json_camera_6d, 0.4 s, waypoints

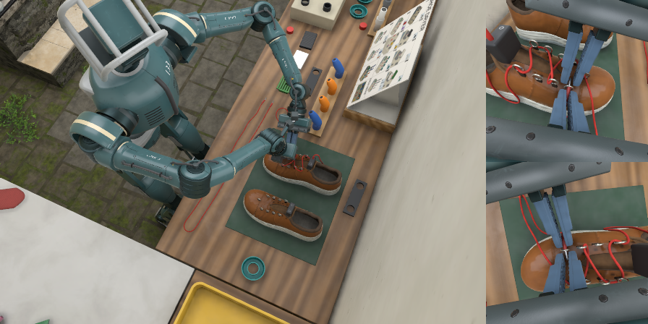R 156 -23 1455, 33 22 92, 90 22 -38, 8. L 172 -47 1479, -14 96 25, -90 -23 37, 5. Base. Camera 1392, -2 -43 -90
{"right": {"position": [0.156, -0.023, 1.455], "rotation": [0.286, -0.950, 0.125, 0.900, 0.222, -0.376], "gripper": 0.008}, "left": {"position": [0.172, -0.047, 1.479], "rotation": [-0.409, 0.176, -0.895, -0.902, -0.227, 0.368], "gripper": 0.005}, "base": [0.000, 0.000, 0.000]}

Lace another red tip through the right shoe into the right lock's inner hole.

{"right": {"position": [0.156, -0.023, 1.455], "rotation": [0.286, -0.950, 0.125, 0.900, 0.221, -0.376], "gripper": 0.000}, "left": {"position": [0.172, -0.048, 1.479], "rotation": [-0.409, 0.176, -0.895, -0.902, -0.228, 0.367], "gripper": 0.000}, "base": [0.000, 0.000, 0.000]}
